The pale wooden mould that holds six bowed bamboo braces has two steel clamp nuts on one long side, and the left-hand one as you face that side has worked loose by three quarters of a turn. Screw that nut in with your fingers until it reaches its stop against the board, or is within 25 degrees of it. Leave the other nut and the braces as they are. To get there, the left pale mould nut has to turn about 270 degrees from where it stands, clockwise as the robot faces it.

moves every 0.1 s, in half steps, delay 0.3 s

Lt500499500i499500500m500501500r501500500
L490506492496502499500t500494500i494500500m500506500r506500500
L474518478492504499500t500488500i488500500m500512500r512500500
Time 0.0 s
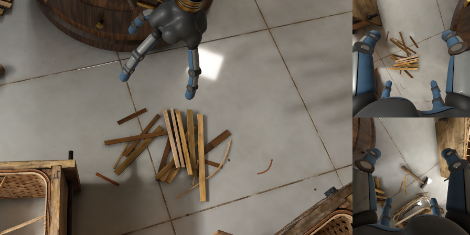C565 R412712422513593465416491447195t500390679i609500679m500609679r391500679e445651542 L518728391479596480438503579195t500610679i610500679m500390679r390500679e552645506

L459530461488506498500t500489500i488500500m500512500r512500500
L448540446482508496500t500491500i489500500m500511500r511500500
L440546439481510495500t500494500i496500500m500504500r504500500
L440550437480510497500t500495500i496500500m500504500r504500500
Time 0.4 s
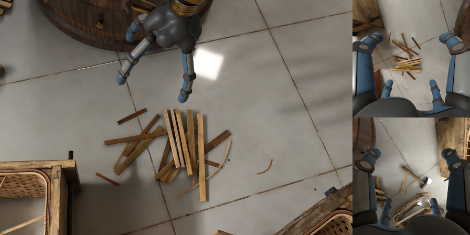C565 R412712422513593465416491447195t500390679i609500679m500609679r391500679e445651542 L515731387479595477440506580182t500601679i601500679m500399679r399500679e551646504

L443550436478510496500t500495500i496500500m500504500r504500500
L445550437478510496500t500502501i493500501m500507501r507500501
L447552435480510497500t500493501i480500501m500520501r520500501
L448554433480510497500t500499500i499500500m500501500r501500500
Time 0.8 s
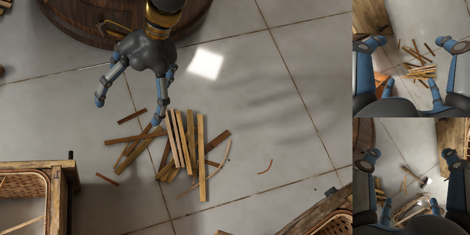C565 R412712422513593465416491447195t500390679i609500679m500609679r391500679e445651542 L502742373480592465446520582166t500592679i594500679m500406679r406500679e549650494

L457552439481508495500t500493500i493500500m500507500r507500500
L465546446482508496500t500502499i509500499m500491499r491500499
L476536457485506499500
L484526468490506498500
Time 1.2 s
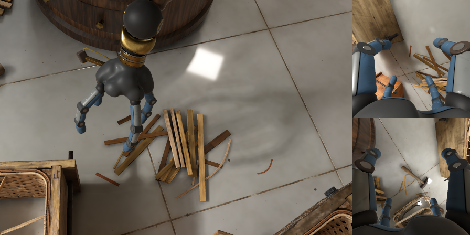C565 R412712422512593465416491447195t500390679i609500679m500609679r391500679e445651542 L490753358481586454454534582151t500588680i583500680m500417680r417500680e544653481

L492516482
hold
hold
hold
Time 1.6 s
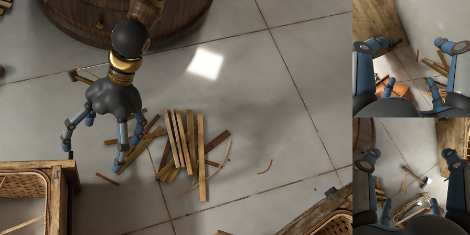C565 R412712422513593465416491447195t500390679i609500679m500609679r391500679e445651542 L485761349480582447458542581159t500590679i589500679m500411679r411500679e540654470

hold
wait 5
L507504481497502501500
L513510464
L511522459
